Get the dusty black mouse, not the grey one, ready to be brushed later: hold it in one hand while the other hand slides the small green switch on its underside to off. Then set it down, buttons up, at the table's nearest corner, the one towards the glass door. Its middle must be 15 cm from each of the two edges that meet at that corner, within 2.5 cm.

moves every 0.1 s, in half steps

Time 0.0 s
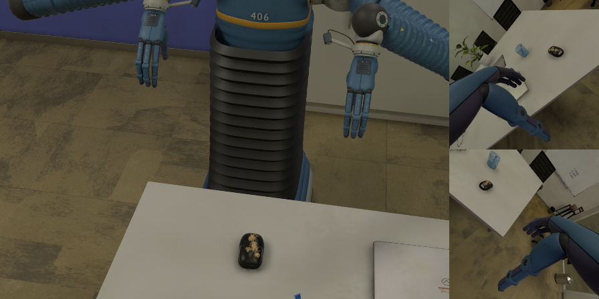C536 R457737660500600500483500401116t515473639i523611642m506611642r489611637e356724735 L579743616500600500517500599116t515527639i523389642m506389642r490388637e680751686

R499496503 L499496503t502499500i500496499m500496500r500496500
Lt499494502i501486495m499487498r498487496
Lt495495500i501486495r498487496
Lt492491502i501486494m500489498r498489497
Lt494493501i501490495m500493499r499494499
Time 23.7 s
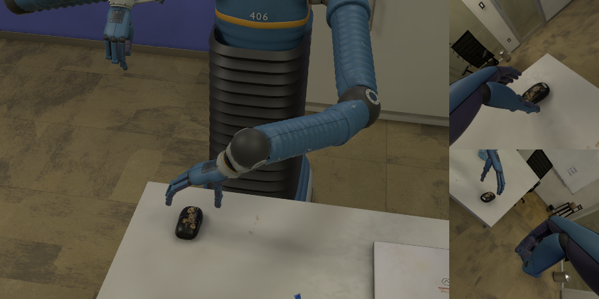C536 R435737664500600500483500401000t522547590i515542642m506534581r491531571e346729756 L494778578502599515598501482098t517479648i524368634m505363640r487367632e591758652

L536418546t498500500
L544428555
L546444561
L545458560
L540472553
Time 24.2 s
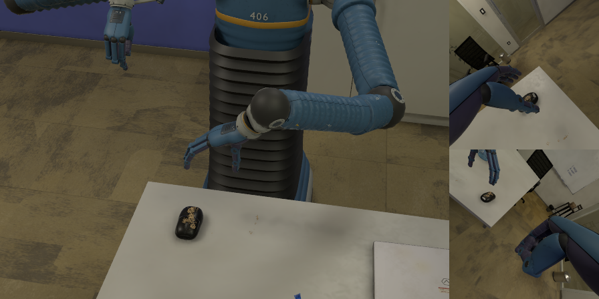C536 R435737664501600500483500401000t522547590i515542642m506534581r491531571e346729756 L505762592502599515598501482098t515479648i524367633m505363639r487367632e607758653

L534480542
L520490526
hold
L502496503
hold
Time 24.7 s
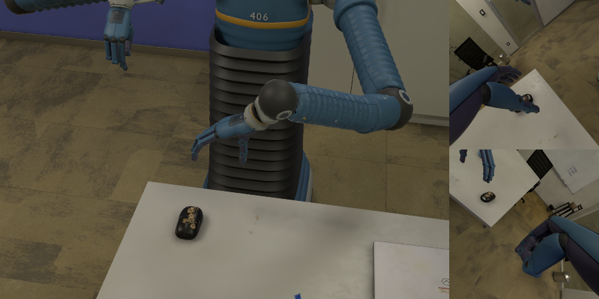C536 R435738664501600500483500401000t522547590i515542642m506534581r491531571e346729756 L508761597502599516598501483098t515479648i524367633m505363639r487367632e613760654

hold
hold
hold
L504498502
hold
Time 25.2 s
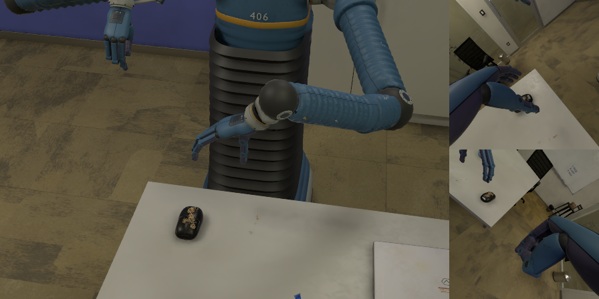C536 R435738664500600500483500401000t522547590i515542642m506534581r491531571e346729756 L508761597502599516598501482098t515479648i524367633m505363639r487367632e613760654

hold
hold
hold
hold
hold
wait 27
done
